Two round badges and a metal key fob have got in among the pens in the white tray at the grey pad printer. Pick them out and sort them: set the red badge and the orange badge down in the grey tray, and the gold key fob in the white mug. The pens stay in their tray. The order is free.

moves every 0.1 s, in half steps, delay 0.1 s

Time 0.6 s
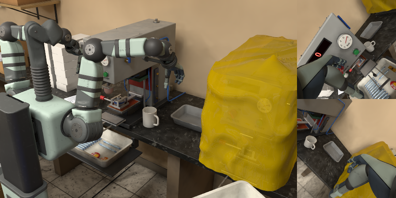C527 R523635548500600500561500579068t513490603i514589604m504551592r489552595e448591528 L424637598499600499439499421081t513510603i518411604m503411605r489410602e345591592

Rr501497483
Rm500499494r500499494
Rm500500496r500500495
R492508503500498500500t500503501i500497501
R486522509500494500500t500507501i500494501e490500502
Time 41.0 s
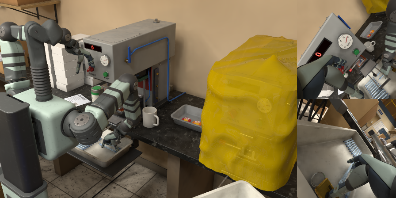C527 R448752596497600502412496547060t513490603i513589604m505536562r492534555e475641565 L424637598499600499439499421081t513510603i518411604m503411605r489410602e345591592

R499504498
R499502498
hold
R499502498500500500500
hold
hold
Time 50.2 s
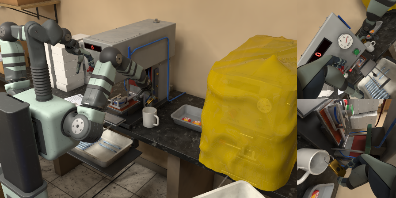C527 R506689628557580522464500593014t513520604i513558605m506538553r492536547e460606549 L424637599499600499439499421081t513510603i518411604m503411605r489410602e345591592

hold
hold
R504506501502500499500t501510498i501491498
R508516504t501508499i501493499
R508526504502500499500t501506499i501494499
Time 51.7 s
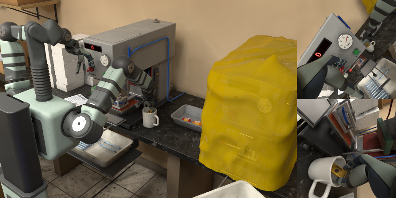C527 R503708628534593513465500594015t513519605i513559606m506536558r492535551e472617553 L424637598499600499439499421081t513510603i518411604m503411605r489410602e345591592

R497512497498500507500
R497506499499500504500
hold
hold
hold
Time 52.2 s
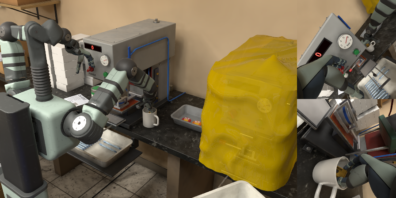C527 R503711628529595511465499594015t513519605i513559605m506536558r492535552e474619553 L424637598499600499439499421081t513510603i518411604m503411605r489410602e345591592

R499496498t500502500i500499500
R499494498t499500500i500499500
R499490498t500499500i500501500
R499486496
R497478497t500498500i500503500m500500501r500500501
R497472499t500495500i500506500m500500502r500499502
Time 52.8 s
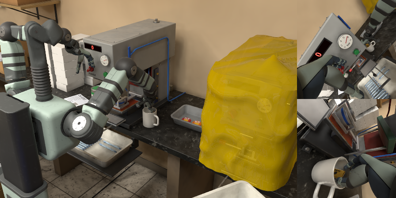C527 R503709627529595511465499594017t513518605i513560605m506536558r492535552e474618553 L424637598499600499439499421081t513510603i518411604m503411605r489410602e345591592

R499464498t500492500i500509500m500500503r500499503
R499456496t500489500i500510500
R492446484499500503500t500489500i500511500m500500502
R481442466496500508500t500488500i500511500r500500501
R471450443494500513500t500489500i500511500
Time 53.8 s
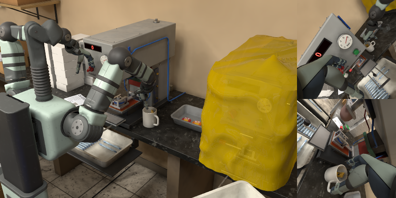C527 R493690608513599506465499594051t512496605i512583605m506536562r492534555e470602535 L424637598499600499439499421081t513510603i518411604m503411605r489410602e345591592

R490494484
hold
hold
R499500498
hold
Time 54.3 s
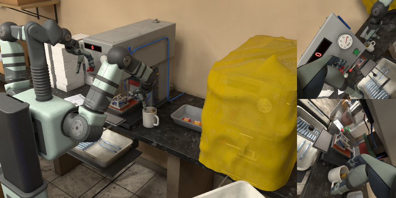C527 R491689605510599504465499594051t512496605i512583605m506536562r492534555e469600532 L424637598499600499439499421081t513510603i518411604m503411605r489410602e345591592

hold
hold
hold
hold
hold
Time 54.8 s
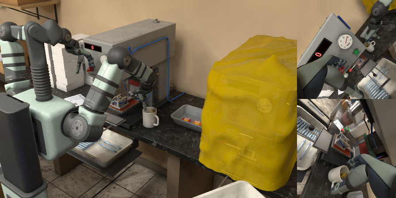C527 R491689605510599504465499594051t512496605i512583605m506536562r492534555e469600532 L424637598499600499439499421081t513510603i518411604m503411605r489410602e345591592

done
